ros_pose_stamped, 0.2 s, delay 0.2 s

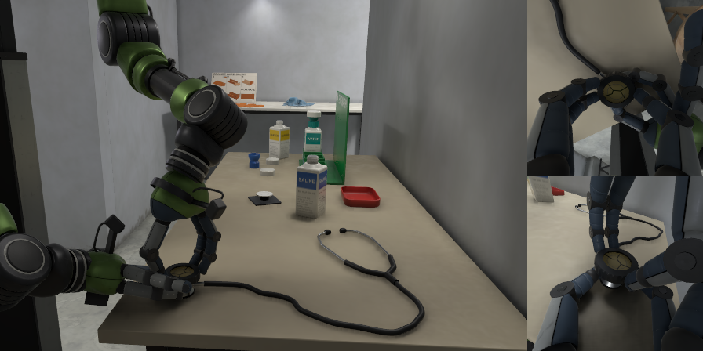R 419 -42 19, 77 59 -25, 64 -71 28, 59, tips 0 -19 146, 12 103 128, -12 12 143. L 420 -40 41, -1 1 -100, -35 -94 -1, 46, tips 0 34 145, 12 -28 146, -12 -29 147. Base. Camera 764 -541 344, -38 89 -25, 92 39 1
right_pose: {position: {x: 0.4191, y: -0.0423, z: 0.0194}, orientation: {x: -0.702, y: -0.363, z: -0.602, w: 0.111}}
right_gripper: {position: 0.0595}
right_thumb: {thumb_x: 0.0000, thumb_y: -0.0189, thumb_z: 0.1459}
right_index: {index_x: 0.0115, index_y: 0.1029, index_z: 0.1283}
right_middle: {middle_x: -0.0115, middle_y: 0.0125, middle_z: 0.1431}
left_pose: {position: {x: 0.4205, y: -0.0401, z: 0.0411}, orientation: {x: -0.984, y: 0.177, z: 0.006, w: 0.006}}
left_gripper: {position: 0.0457}
left_thumb: {thumb_x: 0.0000, thumb_y: 0.0343, thumb_z: 0.1450}
left_index: {index_x: 0.0115, index_y: -0.0283, index_z: 0.1464}
left_middle: {middle_x: -0.0115, middle_y: -0.0286, middle_z: 0.1466}
base: {forward: 0.0000, left: 0.0000, turn_left: 0.000}

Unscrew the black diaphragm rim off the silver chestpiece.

right_pose: {position: {x: 0.4192, y: -0.0432, z: 0.0197}, orientation: {x: -0.703, y: -0.362, z: -0.602, w: 0.111}}
right_gripper: {position: 0.0450}
right_thumb: {thumb_x: 0.0000, thumb_y: -0.0011, thumb_z: 0.1388}
right_index: {index_x: 0.0115, index_y: 0.1027, index_z: 0.1285}
right_middle: {middle_x: -0.0115, middle_y: -0.0091, middle_z: 0.1325}
left_pose: {position: {x: 0.4187, y: -0.0402, z: 0.0416}, orientation: {x: -0.953, y: -0.302, z: 0.001, w: 0.002}}
left_gripper: {position: 0.0303}
left_thumb: {thumb_x: 0.0000, thumb_y: 0.0214, thumb_z: 0.1423}
left_index: {index_x: 0.0115, index_y: -0.0179, index_z: 0.1445}
left_middle: {middle_x: -0.0115, middle_y: -0.0182, middle_z: 0.1444}
base: {forward: 0.0002, left: 0.0001, turn_left: 0.000}
